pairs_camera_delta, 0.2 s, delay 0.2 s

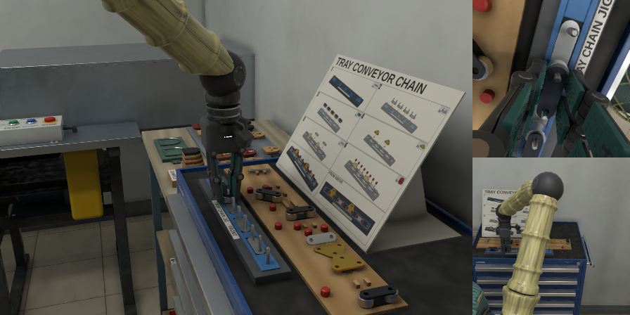R -22 62 972, 1 94 35, -96 11 -26, 22. Camera 1400, -1 -94 -35

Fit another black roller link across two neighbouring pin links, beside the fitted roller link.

position x=+0 y=+0 z=+0 rotation rx=+0.1 ry=+0.0 rz=+0.0 grip=+12
